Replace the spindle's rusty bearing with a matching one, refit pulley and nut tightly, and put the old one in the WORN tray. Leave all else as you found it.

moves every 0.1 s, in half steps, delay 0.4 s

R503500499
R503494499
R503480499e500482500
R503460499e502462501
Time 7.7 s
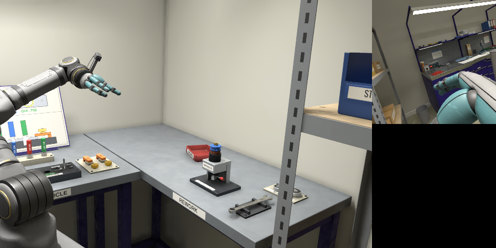C514 R450537487589540479486482403081t513490603i518589604m503590605e367560468

R503446499e502448501
R503442499e502444501
R503450499e500448500
R505464499e498460499
hold
R503494499
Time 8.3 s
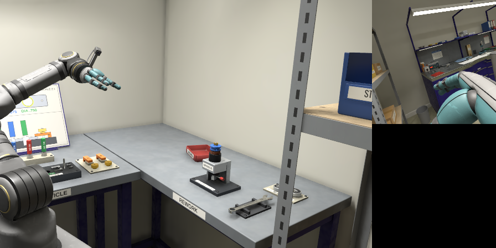C514 R450532487589540479485482403081t513490603i518589604m503590605e367555468

hold
hold
hold
B500499499
B504493489
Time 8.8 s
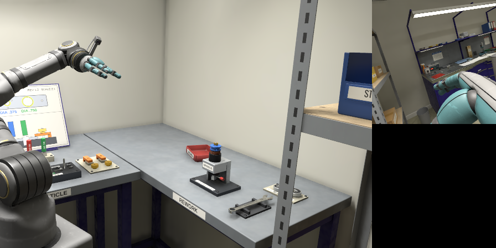C514 R450525487589540479486481403081t513490603i518589604m503590605e367548468

B509482473
B515469455
B518461444
R507500499 B519459440
B518462444
B515470456
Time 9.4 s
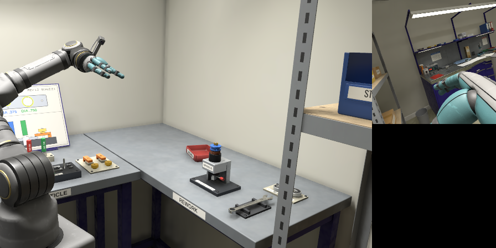C514 R455524484589540476482482403081t513490603i518589604m503590605e373548468

B509482474
hold
hold
hold
hold
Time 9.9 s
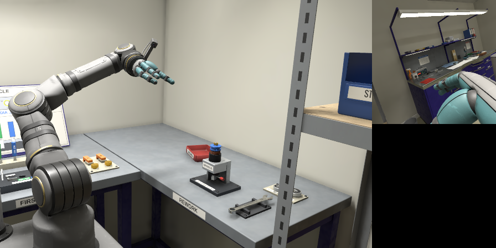C514 R490525466582540459463481409081t513490603i518589604m503590605e404548467

hold
hold
hold
Ri501500500m501500500
Ri502500500m502500500
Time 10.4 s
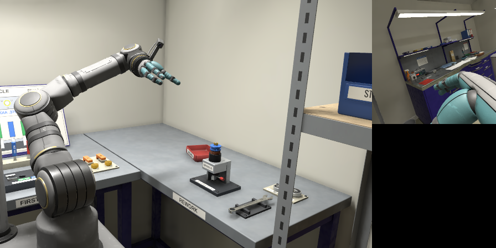C514 R491525465581540458462482409081t513490603i518589604m503590605e406548467

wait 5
R511488493508490509500t500504501i500492501m500495500
R517474486516480517500t500510501i500487501m500489500
R525466480522472523500t500511501i500487501m500488500
R527464479524468526500t500513500i500489500m500488500
R532466478524468526500t500511500i500489500m500488500
R536470477522468525500t500511500i500490500m500488500
R542476477522468525500t500512500i500489500m500488500
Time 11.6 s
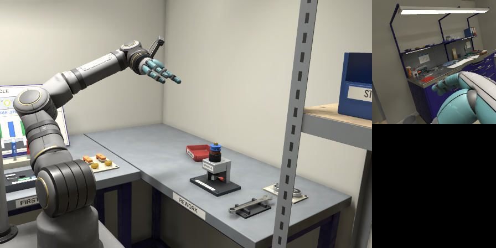C514 R493523464581545463467483407076t513494604i520581606m505585605e406545465

R547480476522468525500t500511500i500488500m500488500
R551486476521468527500t500510500i500487500m500488500
R557492477521468527500t500510500i500494500m500489500
R563500479519468528500t500510500i500494500m500494500
R566508482519468528500t500504500m500496500
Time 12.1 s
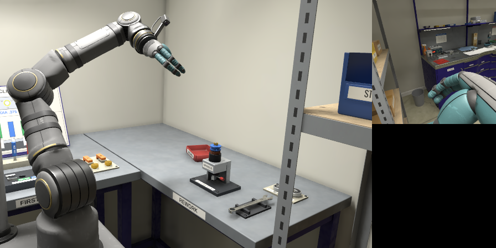C514 R499517461576564491492496400041t513512605i520564606m505566605e409532454

R572516484517468528500t500504500
R575524487517468528500t500504499i500497499m500497499
R578534490516468530500t500502500i500500499m500499500
R581544495516468530500t500501500
R584556500516468530500i500501500
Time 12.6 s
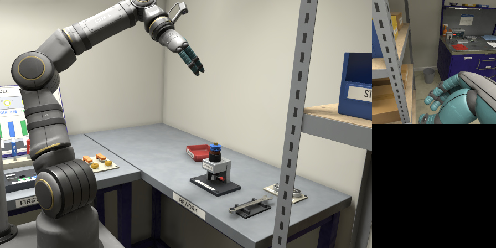C514 R510516457560578517514511402014t513525605i520552606m505552606e418522444

R586566505514468529500
R584578512512468531500
R583588516512468531500
R579598523509468532500
R572608530507468531500
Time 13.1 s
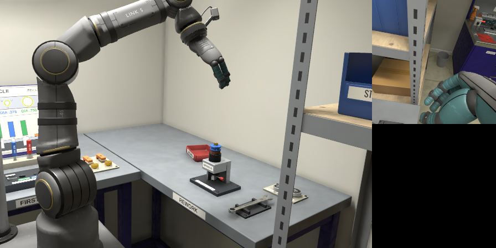C514 R525524456535585538532527409010t513528605i520550605m505550606e435515433

R564616536504470530500
R556622537504472528500
R545622538503474526500
R537624538501474525500
R530624538499474523500e576560510
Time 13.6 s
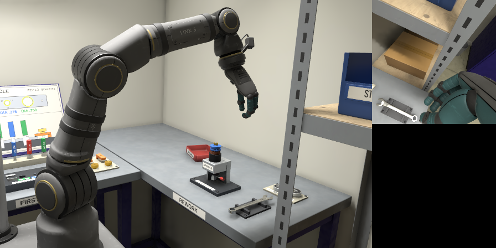C514 R541543460504587550544543421010t513528605i520550605m505550606e463517417

R523624536499476523500e569562512
R519616528499482518500e556556508
R513606519498488512500
R510594509500492506500
R506588502
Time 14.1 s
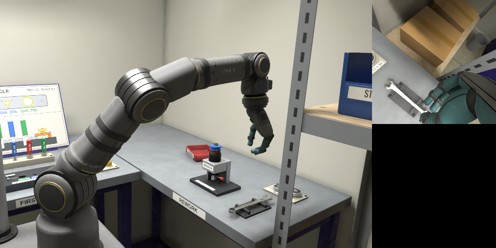C514 R549569469477584548550553431010t513528605i520550605m505550606e482528417

R505584497
R506578495500500500500
R504554495
hold
hold
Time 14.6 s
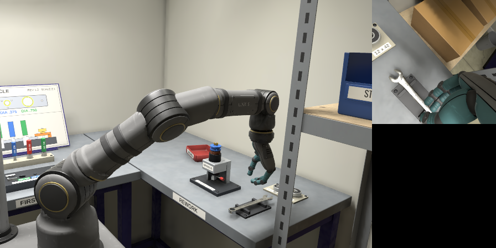C514 R552592473464582545551557436010t513528605i520550605m505550606e491538418

R500500500
hold
hold
R497512495
R497526489
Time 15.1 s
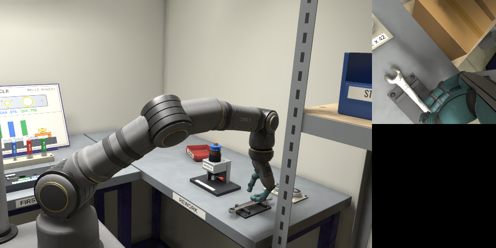C514 R553602472464582545551557436010t513528605i520550605m505550606e493540417

R494536484e503506484
R494538486e505508485
R494534492
R497526497
R498516501
R497508503t500504500i500498500m500497500
R496506505t500501500i500496500m500495500
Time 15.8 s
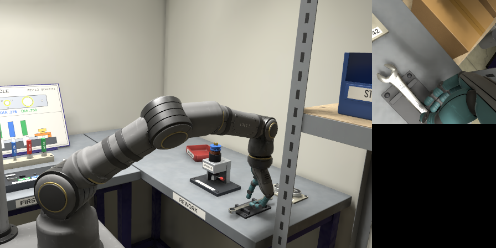C514 R552607470464582545551558436010t513528605i520550605m505550606e493540415

R496508505i500496500
Ri500495500m500495500
Ri500495500m500500499
R499502502t500502499m500499499
R499496502t501510498i499499499m500497499
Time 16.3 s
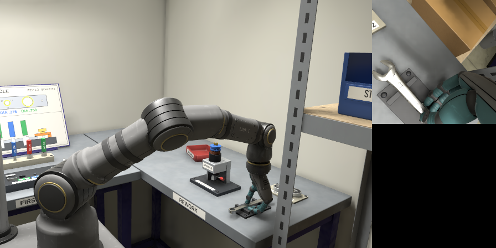C514 R551610470465582545551557436007t513528605i520549605m505547605e493541414

R500492500t501510497i499500499m500497499
R500488500
R500478500t501509498i500497499m500496498
R500468500t500508498i499495498m499494498
R500460500t500509497i499494497m499494497
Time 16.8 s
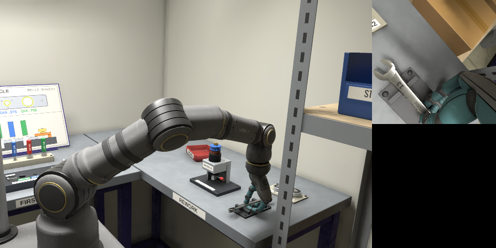C514 R551611470464582545551558436004t513527605i520543605m505544605e493541415

R500460500t500511496i498493497
R500470500
Rt500513496m500495498
Rt500514495i499493497m500494497
Rt501515495i499492497
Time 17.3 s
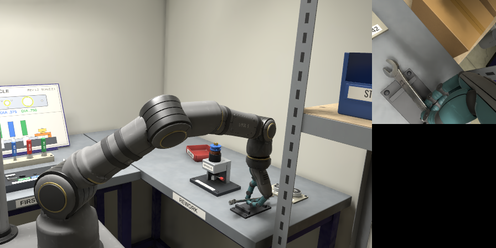C514 R551606470464582545551557436000t513530604i519544605m505542605e492539415

Rt501516494m499493496
hold
R486488506506502502500
R459468517519506508500e479478471
R433450528530510511500e464466458
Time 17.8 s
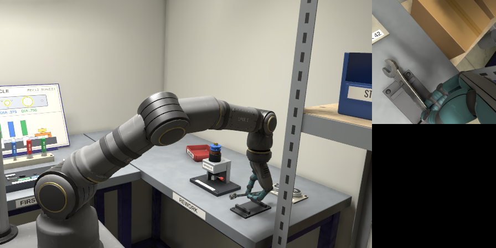C514 R551602470464582545551557436000t513531604i520544605m506542604e491538415

R419440532538512513500e454460451
R416436536539512516500e449462454
R416436538539512516500e447464455
R416436538539512516500e447468455
R414436537539512516500e445472454
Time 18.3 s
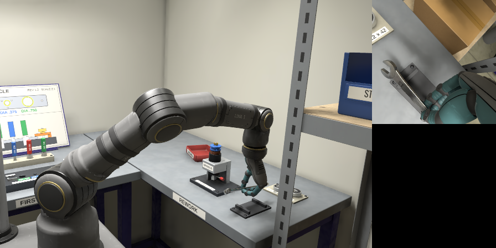C514 R545598473463577553547564440000t513531604i520544605m506542604e489535412

R414438537541512516500e445478454
R414442537541512516500e447486453
R414454537542512514500e452494450
R416474538540512514500e462506445
R416496538540512514500
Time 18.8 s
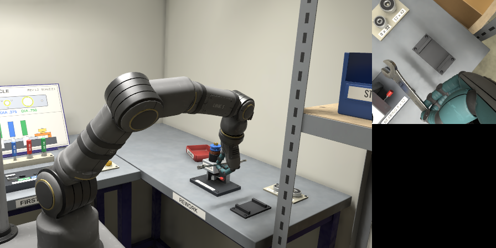C514 R527584481462554575535583457000t513531604i520544605m506542604e477527402

R415512539541512516500
R430514531533510514500
R457510519
R481504507510502503500
hold
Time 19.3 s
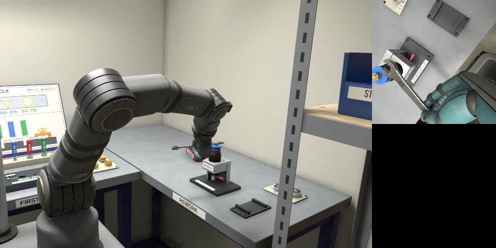C514 R509575490466526590522596481000t513531604i520544605m506542604e468526391

hold
hold
R508502509501498502500
R516504515503498503500t500517494m498492496
R521506521505498506500
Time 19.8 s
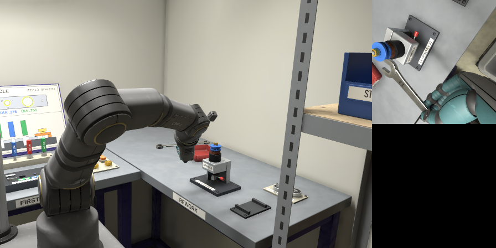C514 R500577494469510594516599495000t513531604i520544605m506542604e467530385

R523508521505498506500
R522510519505498504500
R518510516
R512506510
hold
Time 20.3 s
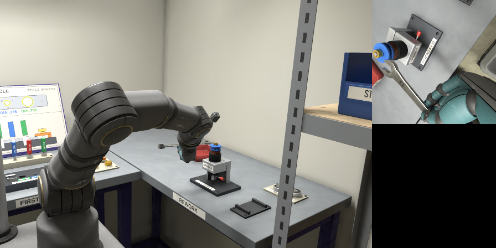C514 R502577496468508594514599496000t513531605i520544605m503542604e470531387

hold
R502500501
hold
hold
R506500502501502498500
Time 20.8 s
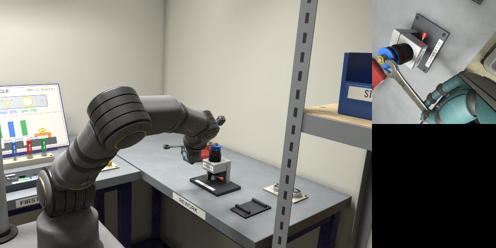C514 R505579499466505594513599499000t513531605i520544605m502541604e475532389

R509502505t499517493m502492495
R513502506503502497500
R512502508503502497500
R514502508
R514504510
R512506508
R508508507
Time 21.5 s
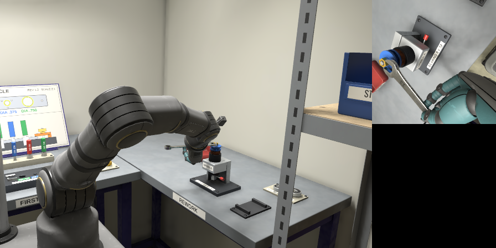C514 R506579499468505594514599499000t512531605i520544605m502541604e475532389

hold
hold
R502500501
hold
hold
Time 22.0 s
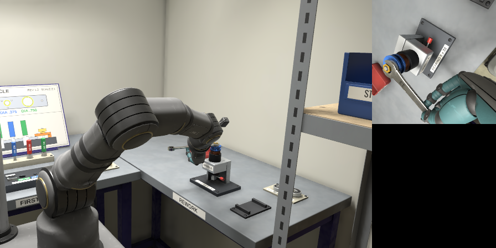C514 R508581501468505595515599500000t512531604i520543605m502541604e478533391

R506500493499494502500t500525488i497488494m501487492
R508500486496488505500t502531484i496485492m501485490
R514500481496484505500t502532483i495485492
R516500482497484503500m499486491
R519500477500480500500
R523498473500476500500
R529498471500470500500
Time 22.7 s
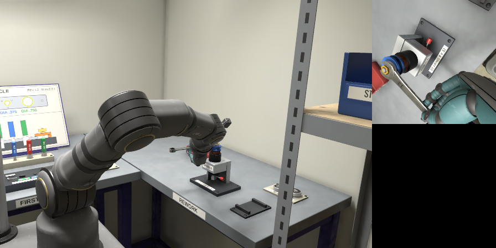C514 R509581500464505593513599500000t512531604i521543605m505541604e479534391

R531498474500464500500
R535500475502458501500e551546524
R537500475502456501500e555550533
R538500478500454500500e554550543
R539500482500454500500
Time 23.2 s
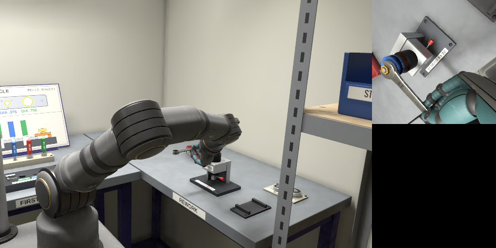C514 R511581497448506585513599501000t512531604i520543605m505542605e484538392

R537500488500452500500
R534502491500454500500
R522502496500468500500
R511500499
hold
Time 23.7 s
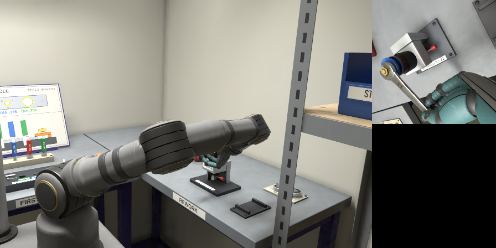C514 R517581492423505564511599505000t512531604i520543605m505542604e494548400

hold
hold
R498496493496504501500t502527486i496487493m499487492
R494492484491508502500t501524489i496488494m499489493
R492488471t501522490i497489495
R492486462494506498500t500521491i496490495m499491494
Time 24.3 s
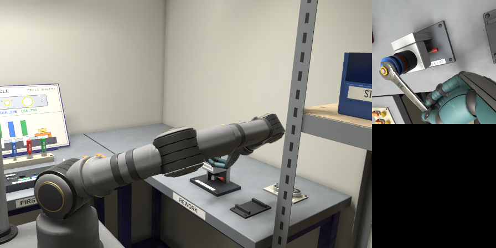C514 R520581491413505550510599507000t512531604i520543605m505542604e500553410

R511480464489506488500t499520491m499492495
R529480471482510476500t500519492i495492496
R544494480476512468500i497493497
R549512481473512465500t501518493m497493496
R551528482471514464500i499494497e488476513
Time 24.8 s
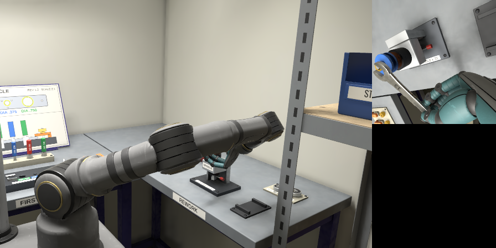C514 R519579487415507553510599503000t512531604i522541604m506542605e498550406

R551536484472514462500e488478511
R551538484472514462500t502517494i498493497m499490495e489480509
R549540483472514462500
R549540483473514463500
R549540483473514463500
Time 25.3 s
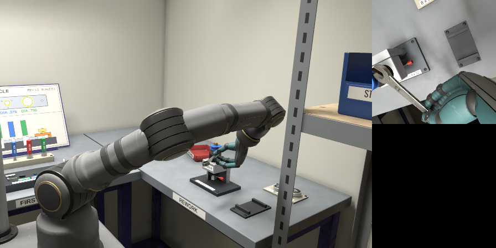C514 R528581482424533556530594485000t511531604i520542604m505543605e494543407

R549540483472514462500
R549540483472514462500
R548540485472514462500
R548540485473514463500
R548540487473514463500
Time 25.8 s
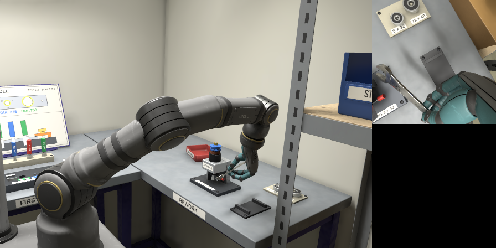C514 R539590478443563553551578463000t511530605i520542604m505542605e491539410

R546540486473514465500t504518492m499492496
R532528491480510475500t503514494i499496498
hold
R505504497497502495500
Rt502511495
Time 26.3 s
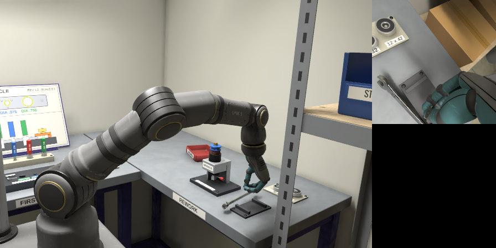C514 R550600475468585543564552444000t512535603i519540604m505540603e489535415

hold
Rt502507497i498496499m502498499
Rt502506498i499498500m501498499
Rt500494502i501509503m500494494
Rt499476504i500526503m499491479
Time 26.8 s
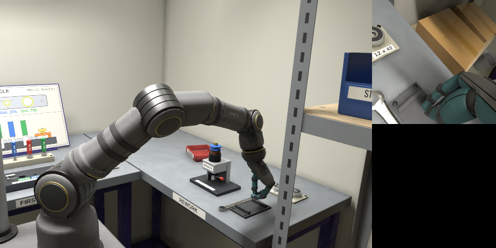C514 R555604473480591536567540437000t512539602i520542604m503538603e489535418

Rt498465503i496539500m499495467
Rt498462500i493536497m501502468
Rt500471497i494523495m502506481
Rt501482497i496510497m501503494
Rm501502497
